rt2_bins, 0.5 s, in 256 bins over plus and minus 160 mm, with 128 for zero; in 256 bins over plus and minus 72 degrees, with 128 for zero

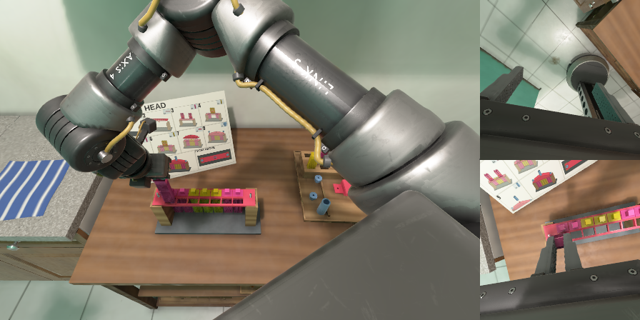R 524 -29 284, 37 -21 -91, -50 -86 0, 13. L 420 474 427, 0 0 -100, 0 -100 0, 110. Base. Head -30 50. Camera 117 -38 758, 56 -32 -77, -50 -87 0

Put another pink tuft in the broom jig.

0 128 128 70 128 128 128 255 128 128 128 128 128 128 0 128 128 128 128 128
